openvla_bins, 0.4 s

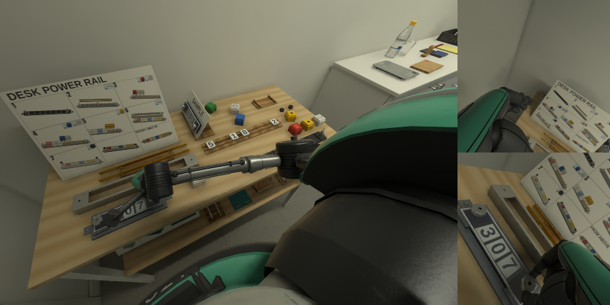R -241 137 522, -3 63 78, -79 -49 37, 10, tips 15 29 125, 15 62 126, 6 45 69, -10 41 62, -21 41 55. L -478 -3 54, 41 -18 89, 91 12 -39, 96, tips 15 12 123, 21 -106 124, 4 -106 125, -13 -107 122, -28 -104 102. Base. Head -34 49. Camera 537, 2 -63 -78

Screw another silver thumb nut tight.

128 128 128 128 128 128 41 120 121 130 134 135 129 128 128 128 128 128 128 128 128 128 128 128 128 128 128 128 255 128 128 128 128 128 128 128 128 128 128 128 128 128 128 128 128 128 128 128 128
